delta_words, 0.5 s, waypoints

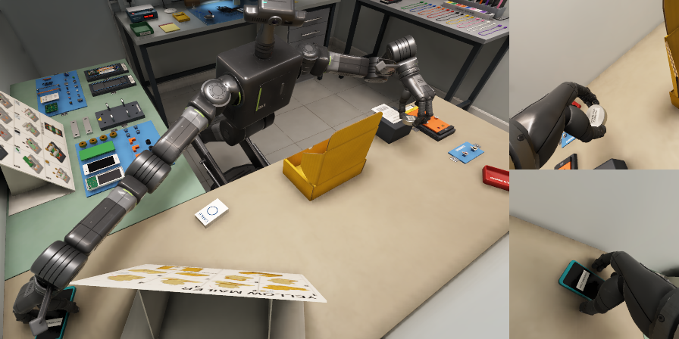R -483 710 204, -1 100 0, -99 -1 -16, 76, tips 15 1 125, 24 92 126, 7 92 125, -10 40 66, -21 39 59. L 513 550 749, 9 98 -19, -42 20 88, 43, tips 16 -15 125, 24 -72 125, 7 -74 125, -10 -42 56, -22 -42 51. Base. Camera 1524, 0 73 69, 100 1 0

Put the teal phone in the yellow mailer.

R right 1 down 5 away 1 tipaway 0 close 25t500507500i500489500m500492500r500500500l500500500 L right 0 tipaway 0 close 15t501485498i499506499m500508498r500500500l500500500 B500500500
